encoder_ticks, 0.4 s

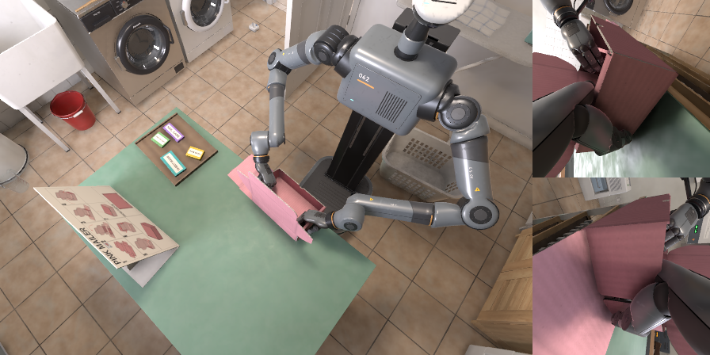R joints -8 49 -28 118 47 -29 -68, 501 -204 19, 68 -7 -73, 10 99 1, 0, tips 14 34 124, 24 48 124, 6 52 124, -13 53 121. L joints 40 54 -75 112 39 -28 -27, 520 39 33, 52 -3 -85, 9 100 2, 6, tips 18 -39 123, 25 -61 124, 6 -62 125, -14 -62 122. Torso joints 758. Base. Camera 834 99 1124, -33 -26 -91, -61 79 -1
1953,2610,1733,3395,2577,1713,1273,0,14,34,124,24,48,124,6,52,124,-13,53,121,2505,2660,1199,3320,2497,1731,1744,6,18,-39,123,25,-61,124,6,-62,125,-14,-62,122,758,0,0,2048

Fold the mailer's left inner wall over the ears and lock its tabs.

1954,2604,1725,3377,2575,1726,1260,0,17,45,121,24,45,123,6,51,123,-13,52,120,2395,2655,1257,3308,2333,1835,1729,0,17,-44,122,25,-60,124,6,-59,124,-14,-60,121,757,0,0,2048
